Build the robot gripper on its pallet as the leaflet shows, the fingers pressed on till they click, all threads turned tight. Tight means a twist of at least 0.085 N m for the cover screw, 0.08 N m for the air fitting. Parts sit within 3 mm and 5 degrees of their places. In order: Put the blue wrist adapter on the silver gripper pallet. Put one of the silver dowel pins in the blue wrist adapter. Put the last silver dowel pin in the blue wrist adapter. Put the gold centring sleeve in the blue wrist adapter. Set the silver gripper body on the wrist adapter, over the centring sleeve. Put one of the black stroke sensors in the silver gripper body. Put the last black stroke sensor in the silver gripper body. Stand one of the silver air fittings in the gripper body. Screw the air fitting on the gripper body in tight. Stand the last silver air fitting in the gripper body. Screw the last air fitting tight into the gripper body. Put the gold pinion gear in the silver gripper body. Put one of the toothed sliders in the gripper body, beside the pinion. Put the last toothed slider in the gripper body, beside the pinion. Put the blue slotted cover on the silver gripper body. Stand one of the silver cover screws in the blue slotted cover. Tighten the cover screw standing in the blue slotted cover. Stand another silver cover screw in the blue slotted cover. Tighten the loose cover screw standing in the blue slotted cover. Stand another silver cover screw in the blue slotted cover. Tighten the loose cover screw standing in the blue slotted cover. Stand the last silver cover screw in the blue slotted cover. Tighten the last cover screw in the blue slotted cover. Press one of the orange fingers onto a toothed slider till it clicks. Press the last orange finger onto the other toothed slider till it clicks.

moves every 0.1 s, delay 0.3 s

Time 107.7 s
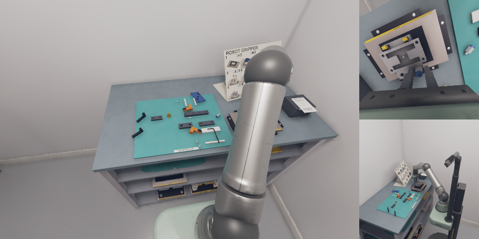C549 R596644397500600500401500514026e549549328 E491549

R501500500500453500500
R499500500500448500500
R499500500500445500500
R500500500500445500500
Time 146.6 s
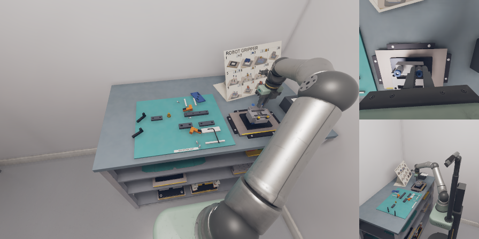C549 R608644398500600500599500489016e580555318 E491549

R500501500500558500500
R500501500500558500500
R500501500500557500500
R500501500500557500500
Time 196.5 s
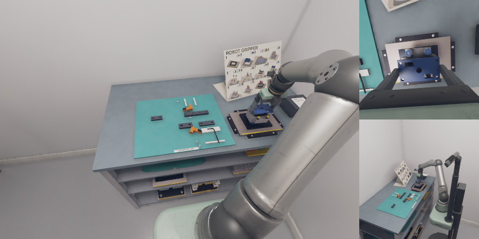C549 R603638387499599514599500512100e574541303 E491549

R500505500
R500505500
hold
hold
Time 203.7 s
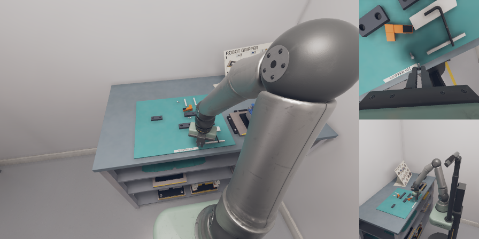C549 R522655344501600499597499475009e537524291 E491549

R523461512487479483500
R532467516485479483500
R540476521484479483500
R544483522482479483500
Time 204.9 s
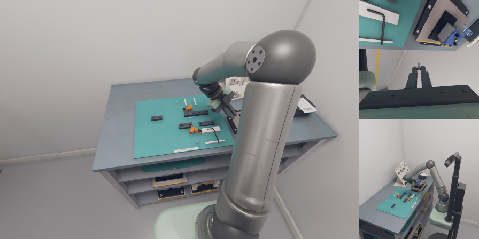C549 R565627366571562468562465570009e542538317 E491549

R539509520477491490500
R533511516481494492500e509530525
R524514512487496494500e509526520
R516517508491498496500
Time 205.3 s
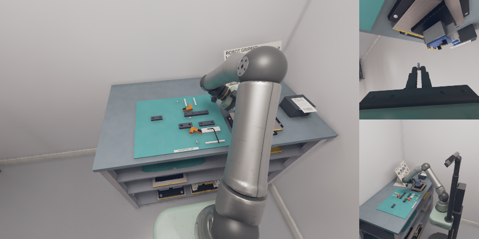C549 R584629376586535462545487588009e545552331 E491549

R508516504
R502513501
R500507500
hold
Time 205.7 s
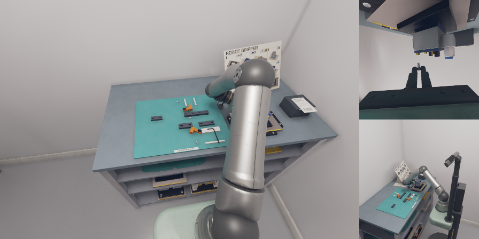C549 R593635380589521460541500591009e548561338 E491549

hold
hold
R501502500
R501503499
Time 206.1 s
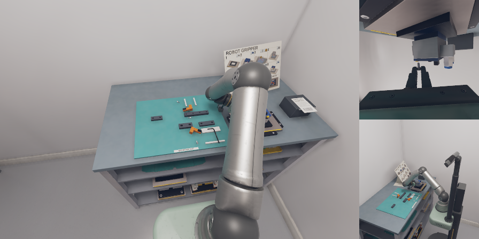C549 R594638380590521461540500592009e548562339 E491549

R500504499
R500504500500500501500
R500504500
R500504500
R500504500
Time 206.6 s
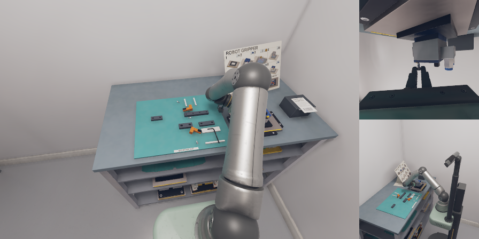C549 R594639380589521461540500592009e548563339 E491549

R500503500
R500502500
hold
hold
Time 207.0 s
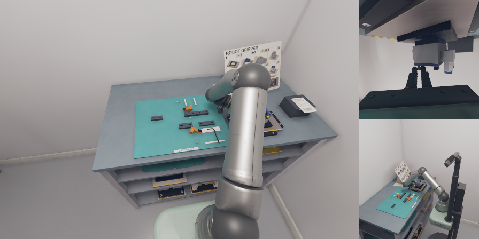C549 R594641380589521461540500592009e548564340 E491549

R500502500500500500510
R500502500500500500507
R500501500
hold
R498497501499500502500
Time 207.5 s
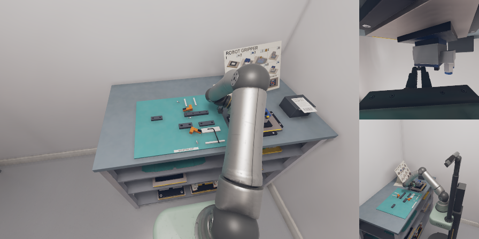C549 R594641380589521460540500591018e548564340 E491549

R494491503498499504500
R494490503497498509500
R497494501493496518500
R500497500491493524500
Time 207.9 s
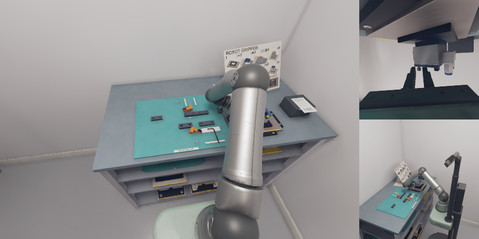C549 R593640380589522460540502592016e548563339 E491549

R500497500491491526500
R499497500491490526500e520481477
R500498500492489526500
R501498500493488525500
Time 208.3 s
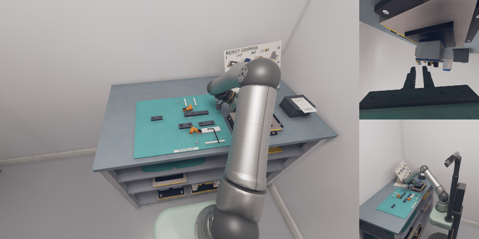C549 R592637381581546465526525593016e553554331 E491549

R500497500494486525500
R500498500495485524500
R501498499496484523500
R501498500497483523500
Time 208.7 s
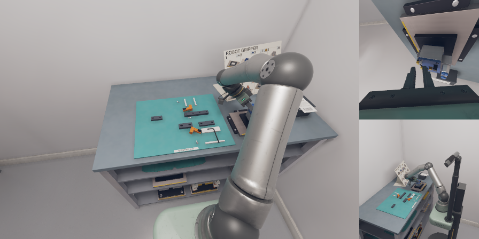C549 R592636381564571472495540592016e561547321 E491549

R501497500498483523500
R501498500500482523500e525497476
R502499499501481522500
R502499498502480521500
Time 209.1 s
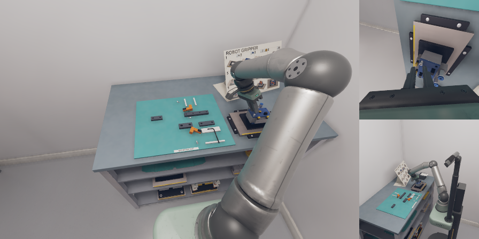C549 R592635381545587480463538585016e569543311 E491549

R502500500504479520500
R502502499505481518500
R502504499505485515500
R501504500504490510500
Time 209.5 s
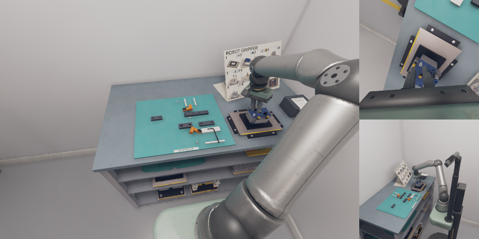C549 R593635381518598492430519569016e580543301 E491549

R501502500502495504500
hold
hold
hold
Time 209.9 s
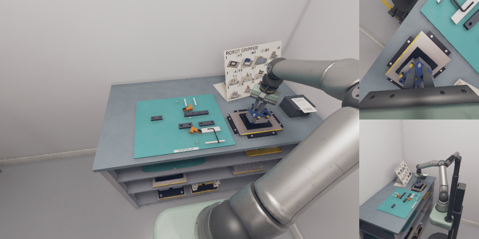C549 R593636381500600500416500554016e587546296 E491549

R499505500
R499509500499500500500
R500510500
R500510500
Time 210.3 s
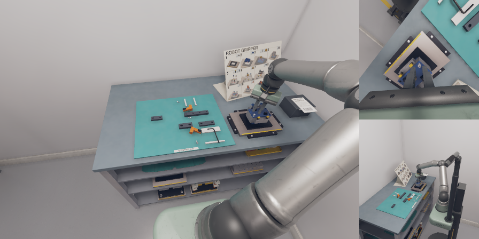C549 R593636381500600500416500554016e587546296 E491549

R500509500
R500507500
R500504499
R500502500500500500484
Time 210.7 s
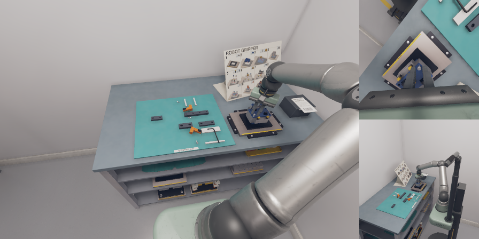C549 R593641381500600500416500554016e588548297 E491549

hold
R500500500
hold
R500500500500503500500
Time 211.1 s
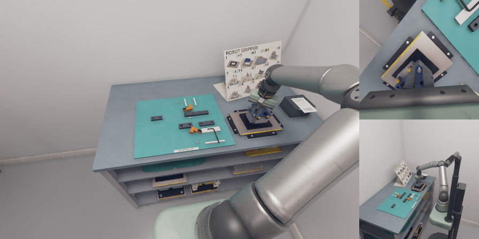C549 R593642380500600499416500554009e588548298 E491549

R500500500500518500500
R500501500500535500500
R500501500500546500500e489493504
R500501500500552500500
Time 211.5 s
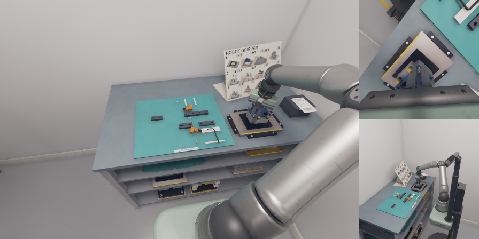C549 R593642380500600499428500569009e587547298 E491549

R500501500500553500500
R500501500500553500500
R500501500500553500500
R500501500500553500500
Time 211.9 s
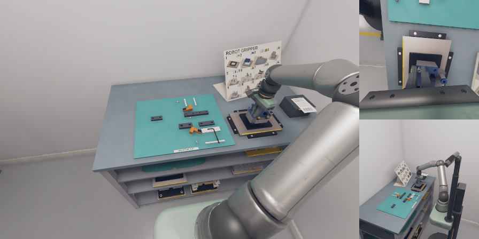C549 R593642381500600500488500599009e581544300 E491549

R500501500499553499500
R500501500499553499500e487497506
R500501500500554500500
R500501500500554500500
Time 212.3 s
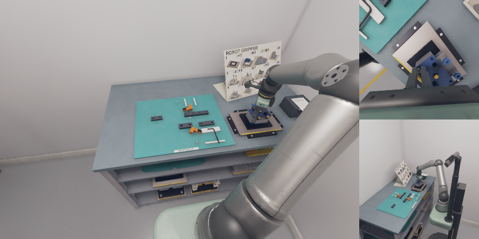C549 R593642381500600500564500577009e574541303 E491549

R500501500500553500500
R500501499500553500500
R500501499500553500500
R500501499499553500500
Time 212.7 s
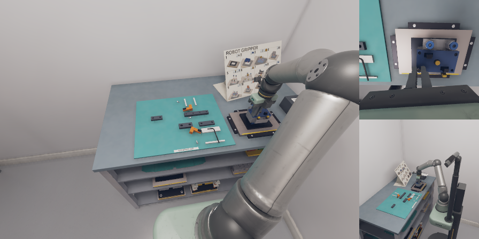C549 R593642381500600500600500495009e568539306 E491549

R500501499499553500500
R500502500500554500500
R500502500500554500500e491500506
R500502500499553500500
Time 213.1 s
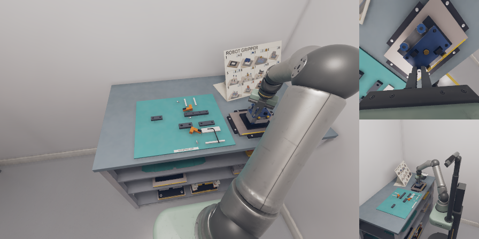C549 R593642381500600500565500424009e562538309 E491549

R500502500499553500500
R500502500500553500500
R500502500500553500500
R500502500500554500500
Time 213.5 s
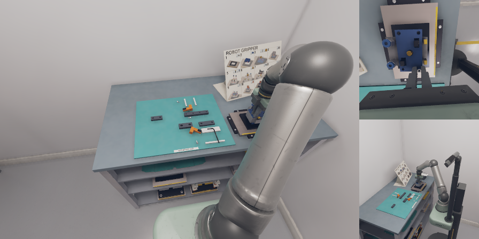C549 R593642381500600500498500400009e557538312 E491549

R500502500500553499500
R500502500499552500500e490501506
R500502500499549500500
R500502500500542500500
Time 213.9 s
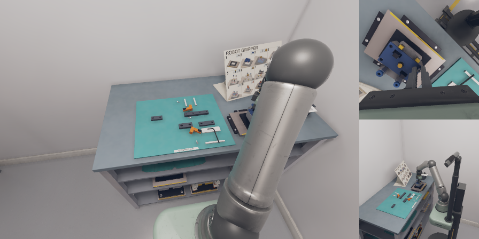C549 R593642381500600500426500433009e551538314 E491549

R500502500500525499500
hold
hold
hold
